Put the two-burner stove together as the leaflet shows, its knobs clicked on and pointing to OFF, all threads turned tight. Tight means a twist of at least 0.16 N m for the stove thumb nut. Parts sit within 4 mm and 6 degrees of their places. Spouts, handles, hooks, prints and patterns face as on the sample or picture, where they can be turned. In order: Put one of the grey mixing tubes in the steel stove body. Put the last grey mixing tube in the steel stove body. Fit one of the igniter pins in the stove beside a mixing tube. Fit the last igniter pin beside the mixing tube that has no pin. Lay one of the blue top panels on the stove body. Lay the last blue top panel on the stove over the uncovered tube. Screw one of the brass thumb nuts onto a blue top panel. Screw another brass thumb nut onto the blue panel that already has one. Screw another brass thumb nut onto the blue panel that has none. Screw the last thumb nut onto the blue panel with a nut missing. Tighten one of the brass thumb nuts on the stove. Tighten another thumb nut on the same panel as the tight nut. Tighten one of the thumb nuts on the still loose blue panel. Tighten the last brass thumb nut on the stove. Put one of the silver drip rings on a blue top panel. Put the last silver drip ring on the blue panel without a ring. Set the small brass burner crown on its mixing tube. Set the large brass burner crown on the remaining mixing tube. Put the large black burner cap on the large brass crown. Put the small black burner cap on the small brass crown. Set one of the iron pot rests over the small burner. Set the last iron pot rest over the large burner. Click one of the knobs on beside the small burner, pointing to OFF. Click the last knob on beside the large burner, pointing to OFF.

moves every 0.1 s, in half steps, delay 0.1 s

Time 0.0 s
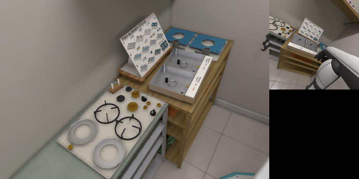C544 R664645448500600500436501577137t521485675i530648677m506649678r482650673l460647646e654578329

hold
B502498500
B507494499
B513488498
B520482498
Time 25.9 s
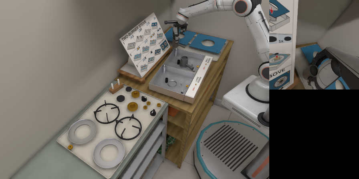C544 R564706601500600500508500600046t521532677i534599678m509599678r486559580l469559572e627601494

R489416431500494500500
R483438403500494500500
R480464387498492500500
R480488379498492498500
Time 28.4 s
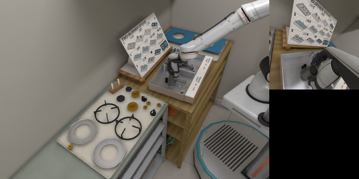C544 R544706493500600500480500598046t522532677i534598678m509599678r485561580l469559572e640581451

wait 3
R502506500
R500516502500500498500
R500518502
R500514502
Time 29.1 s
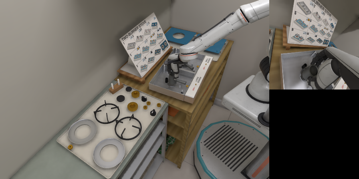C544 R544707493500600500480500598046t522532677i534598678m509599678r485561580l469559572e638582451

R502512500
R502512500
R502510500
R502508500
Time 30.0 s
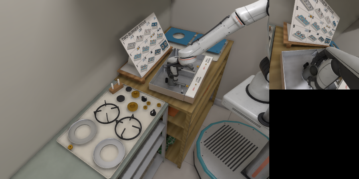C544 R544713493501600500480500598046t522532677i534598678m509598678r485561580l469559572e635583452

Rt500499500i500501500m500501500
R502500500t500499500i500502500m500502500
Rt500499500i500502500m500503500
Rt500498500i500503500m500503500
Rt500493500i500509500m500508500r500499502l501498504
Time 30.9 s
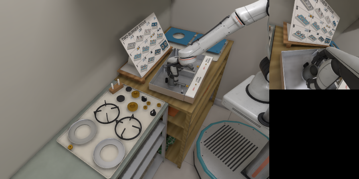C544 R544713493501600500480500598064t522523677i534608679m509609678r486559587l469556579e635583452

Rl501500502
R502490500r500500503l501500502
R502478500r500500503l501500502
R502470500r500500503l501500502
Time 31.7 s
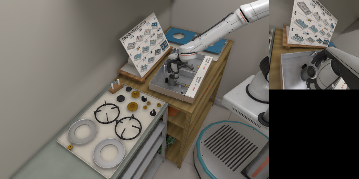C544 R544707493501600500480500598063t522524677i534608679m509609678r486558593l470556584e638582451

hold
R492488497t500506500i500493500m500494500
R477478492500498500500t500512500i500487500m500488500
R453478483502494500500t500512500i500487500m500488500
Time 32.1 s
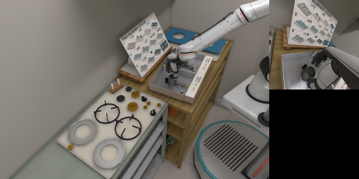C544 R542705492501600500480500598056t522527677i534604679m509605678r486557594l470555584e638582451

R428484475504492500500t500511500i500487500m500487500
R406490472504490502500t500510500i500493500m500494500
R392494473504488504500t500504500i500495500m500494500
R387496484504486504500t500504500
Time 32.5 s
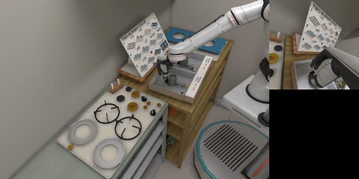C544 R525702487501600503474497596028t522542677i534590679m509592678r486557594l470555584e629585450

R379494494504486504500t500503499i500497499m500496499
R380494504504486504500t500502500i500499500m500499500
R382496510504486506500
R383496516504486506500i500501500
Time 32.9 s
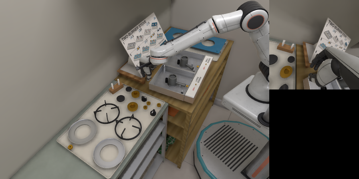C544 R498702486500600506464494593022t522545677i534587678m509588678r486557594l470555584e612595450

R381496518504486506500
R385498518505488508500
R389498520505488508500
R403502519505488508500
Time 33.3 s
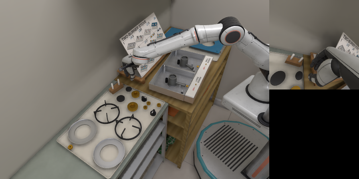C544 R475702489498600509456491590023t522544677i534588678m509588678r486557594l470555584e595611451

R417506516503490508500
R441510512502492506500
R464512508
R484506505
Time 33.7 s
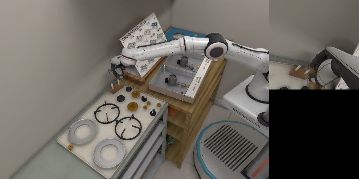C544 R456704492496599511450489586023t522544677i534588678m509588678r486557594l470555584e583631453

R496500502
R502496502500500504500
hold
hold
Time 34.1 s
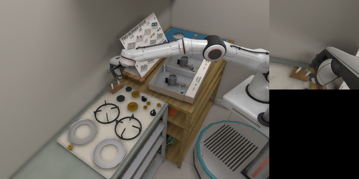C544 R454705493495599511450488586023t522544677i534588678m509588678r486557594l470555584e582634453

hold
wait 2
R502508500
R502520500
R504524500
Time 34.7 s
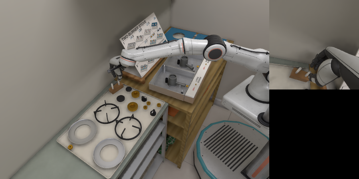C544 R454705493494599511450488586023t522544677i534588678m509588678r486557594l470555584e582634453

R504520500
R502518500
R502516500
R504508500
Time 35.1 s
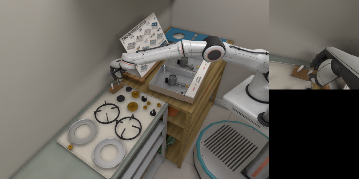C544 R454711493494599511450488586023t522544677i534588678m509588678r486557594l470555584e582635453

hold
hold
hold
Rt499504500i500497500m500496500
Rt499506500i500495500m500494500
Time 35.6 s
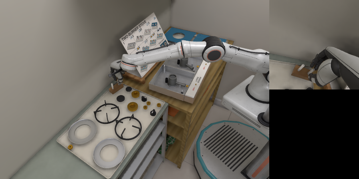C544 R454712493494599511450488586023t522544677i534588678m509588678r486557594l470555584e582635453

R502498498t500506500i500494500m500494500
Rt500506500i500494500m500494500
Rt500506500i500494500m500494500
Rt500505500i500494500m500494500
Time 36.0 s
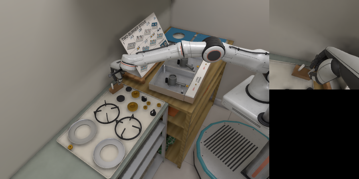C544 R454712493494599511450488586011t521550677i534583678m509582678r486557594l470555584e581636453

Rt500506500i500494500m500494500
Rt500503498i500499499m500498498
Rt500507497i499498498m500497497r500500498l500501498
Rt501510496i499497498m499496497r500500496l501500496
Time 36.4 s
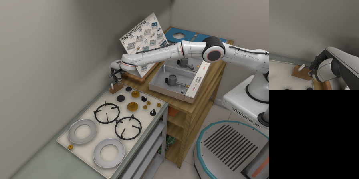C544 R454712493494599511450488586002t521554678i534576679m509577680r486557594l470555584e581636453

Rr500500496l501501496
Rt501507498i499498499r500500496l501501496
R504498500r500500496l501501496
Rr500501496
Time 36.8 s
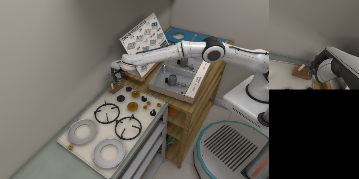C544 R454712493494599511450488586000t522556676i534577678m508577678r486557589l470556580e581636453

Rr500501496l500501497
Rr500501496l500501497
hold
Rr499501497l500501498
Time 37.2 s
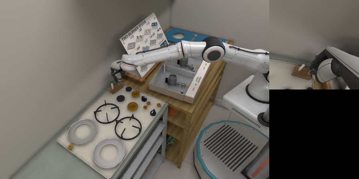C544 R454713493494599511450488586000t522555676i533577678m508577678r486558584l470557576e582636453

hold
R504488500r499502498l500501499
R504472500
R508448499
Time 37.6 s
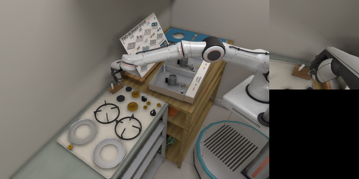C544 R454712493494599511450488586000t522555676i533577678m508577678r485559581l469559573e582635453

R516428501500502500500
R536428502500506500500
R566450502500512500500
R586468502500516500500
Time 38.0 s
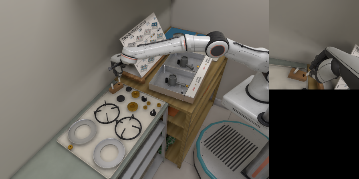C544 R456701493494599511451487586000t522556676i533577678m508577678r485560581l469559573e585627453

R602478503500520498500t500509497i499496499r500501499l500500499
R619486506500524498500t500510497m500495498
R625492506500526498500
R627494505500526496500r500501499
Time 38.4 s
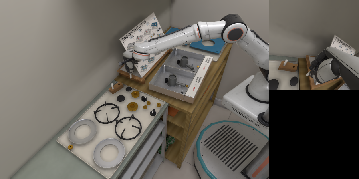C544 R479694494494599512465487593000t522556676i533577678m508577678r486560580l469559573e599606452

R627496505500526494500
R629496507500526496500
R627498507500526496500
R623504506500524496500
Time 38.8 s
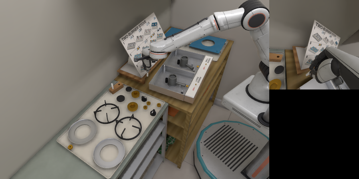C544 R506693495496599512483487598000t522556676i533577678m508577678r486561579l468559572e615593451

R611514505500522496500
R593520506500520496500
R562526504500514496500
R536528504500508496500
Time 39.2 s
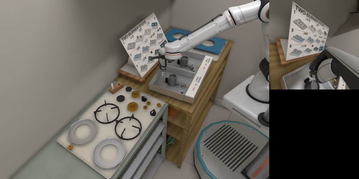C544 R530696497498599512498488599000t522556676i533577678m508577678r486561579l468559572e628586450

R516518501t500507498m500496498
Rt500506498i500497499
R502500500m500497498
hold
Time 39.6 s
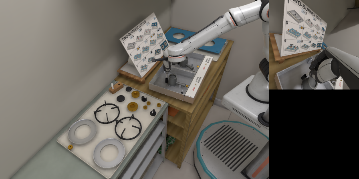C544 R535700497500599512502488599000t522556676i533577678m509577678r486561579l468559572e628586450

hold
hold
hold
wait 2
R504504502498500502500
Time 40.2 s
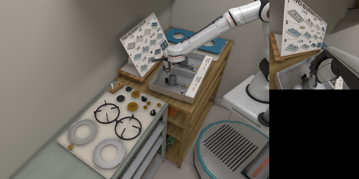C544 R534700497500599512502488599000t522556676i534577678m509578678r486561579l468559572e627586450

R504510502496500504500
R504512502496500504500
R502510500
R502510500
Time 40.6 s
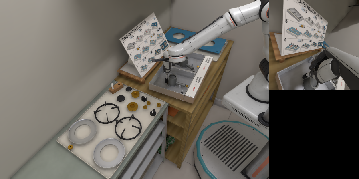C544 R535702497498599510502490599000t522556676i534577678m509578678r486561579l468559572e628586451

R502508500
hold
hold
hold
R502508502
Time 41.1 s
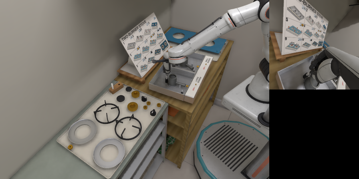C544 R535704497498599510502490599000t522556676i534577678m509578678r486561579l468559572e627586451

R502518502
R502524500
R502522500
R502520500
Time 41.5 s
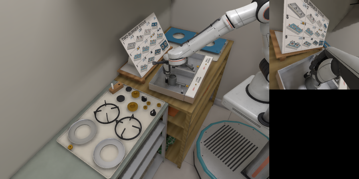C544 R535707497498599510502490599000t522556676i534577678m509578678r486561579l468559572e625587451

R504516500
R504510500
R502502500
hold
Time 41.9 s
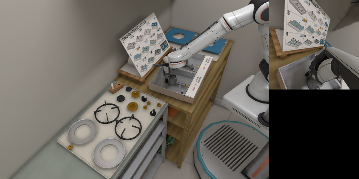C544 R535711497498599510502490599000t522556676i534577678m509578678r486561579l468559572e623588451

Rt500508498i499497499m500496499
hold
Rt500503499i499500500m500499499r500499502l501499502
Rt500495500i500506500m500506500r500498506l501498504
Rt499489500i501511500m500510500r500495510l501497510
Rt499488500i500510500m500510500r500497511l501498506
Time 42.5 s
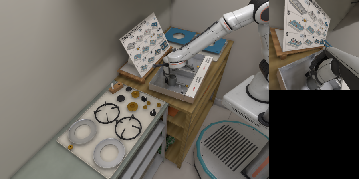C544 R535711497498599510502490599005t522554676i533580678m509581678r486559584l469557576e623588451

Rt499490500m500506500r500499507
Rt499493500m500502500r500500503l501500502
Rr500501502
Rt500498501m500499500l500500503
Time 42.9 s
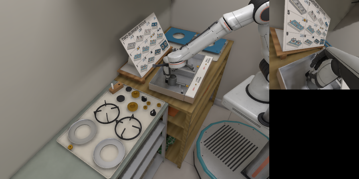C544 R535711497498599510502490599025t521543676i533589678m509589678r486557593l470556582e623588451

Ri500499500
R502496500t500500501l500500502
R502484500t499501500
R500468500t499502500
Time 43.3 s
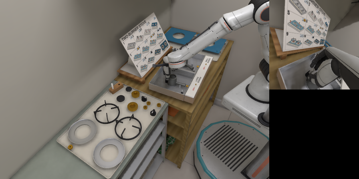C544 R535711497498599510502490599025t522542677i533588678m509588678r486557594l469556584e623588451

R484456497500496500500
R461456493500490500500t500502500
R427468489500480500500
R403484487500474500500
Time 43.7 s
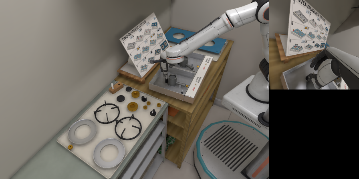C544 R528702496497599510497490599023t521544677i533588678m509588678r486557594l469556585e625587451

R391494485502472500500
R389496483502470500500
R389498483500470502500
R391498485500470504500
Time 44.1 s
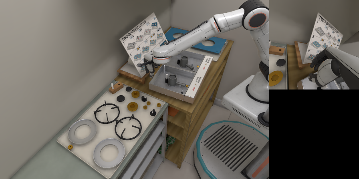C544 R507701493498599510478489597022t521544677i533588678m509588678r486557594l469556585e614594450

R389496485502468504500
R389498483502470504500
R387498484500470504500
R389500483500470504500
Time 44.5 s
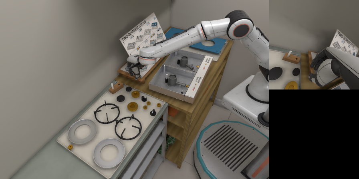C544 R479701489496599510454489588022t521544677i533588678m509588678r486557594l469556585e601604451

R391500485500470504500
R393502485500470504500
R407504488502474504500
R423508491502480506500
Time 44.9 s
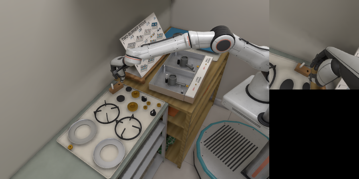C544 R458702486495599509438489577022t521544677i533588678m509588678r486557594l469556585e588621452

R449512493500486506500
R470512498498492504500
R486506501498496504500
R498502500
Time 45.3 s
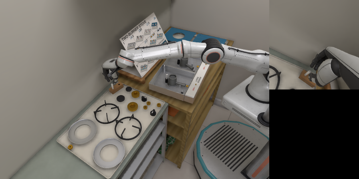C544 R445705484493599509429488570022t521544677i533588678m509588678r486557594l469556585e581638453

hold
hold
R502498500
hold
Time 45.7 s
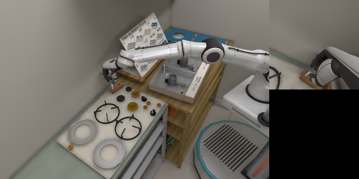C544 R445705484492599509429488569022t521544677i533588678m509588678r486557594l469556585e581637453

hold
hold
R504506500
R504518500
R502522500502500500500
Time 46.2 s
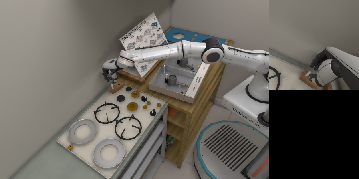C544 R445706484491599509429488569022t521544677i533588678m509588678r486557594l469556585e581638453

R502520500
R502516498500500502500
R504516500
hold
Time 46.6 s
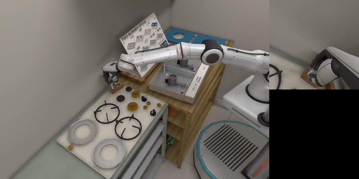C544 R444711484491599509429487569022t521544677i533588678m509588678r486557594l469556585e580639453

hold
hold
R504498500
Rt500504500i500498500m500498500
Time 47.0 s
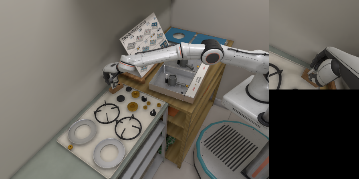C544 R444712484491599509429487569022t521544677i533588678m509588678r486557594l469556585e580639453

Rt500506500i500496500m500495500
Rt500506500i500495500
Rt500506500i500495500m500495500
Rt500505500i500495500m500495500
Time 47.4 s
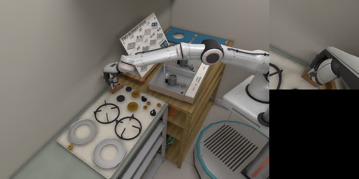C544 R444712484491599509429487569013t521550677i533584678m509584678r486557594l469556585e580639453

Rt500505500i500495500m500495500
Rt500505500i500495500m500495500
Rt500501500i500494500m500495500
Rt500503499i500499500m500499500
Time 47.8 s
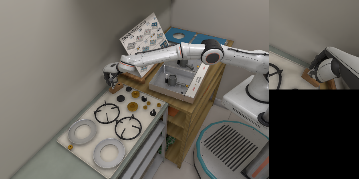C544 R445712484491599509429487569003t521555677i534579678m509578678r486557594l469556585e580639453

Rt501507497i499498498m500499498r500500498l501500499
Rt501512496i499498498m500498498r500500496l501500496
Rt501512496i499495498m500496497r500500496
Rt501510497m500495498r500500496l501501496
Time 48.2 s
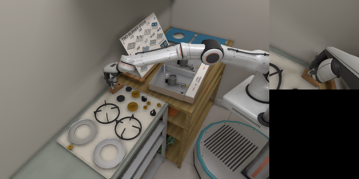C544 R445712484491599509429487569001t521556676i534578678m509578678r486557592l470556583e580639453

R502498500r500500496l501501496
Rr500500496
Rr500501496l500501497
Rr500501496l500501497
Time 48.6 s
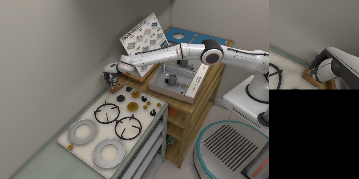C544 R444712484491599509429487569000t521556676i534578678m509577678r486557587l470557578e580639453

hold
Rr499501496l500501497
R504496500
R504482500
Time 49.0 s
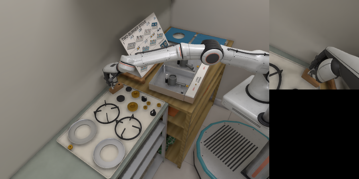C544 R444712484491599509429487569000t521556676i534578678m509577678r486558582l470558575e580639453

R506462500r500502498l500501499
R516440503500502500500
R533432508500506500500
R555448514500510500500
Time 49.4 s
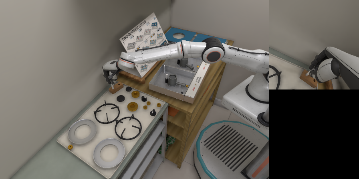C544 R445706484491599509430487570000t521556676i534578678m509577678r486560580l469560573e582635453

R573472517500512500500
R586484520500514498500
R602484523500518498500
R616486528500520498500
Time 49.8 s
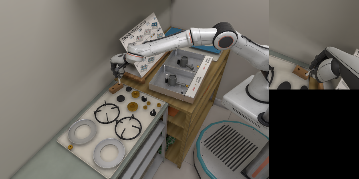C544 R457698488491599510435487575000t521556676i534578678m509577678r486560580l469560572e592616453

R622488532500522498500
R623490534500522496500
R623490536500524496500
R621488538500524496500
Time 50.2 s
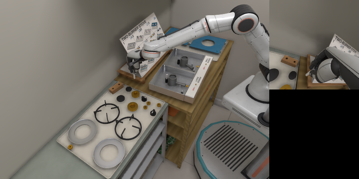C544 R485695495492599511449486585000t521556676i534578678m509577678r486560580l469560572e608598453

R617488542500522496500
R618490548500522496500
R614490554500522496500
R612488561500524496500
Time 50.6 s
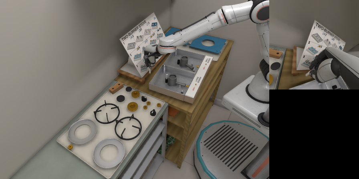C544 R511693504494599512463487592000t521556676i534578678m509577678r486560580l469560572e624588454

R609486567500524498500
R603488571500522498500
R597488578502522496500
R594490584502524496500
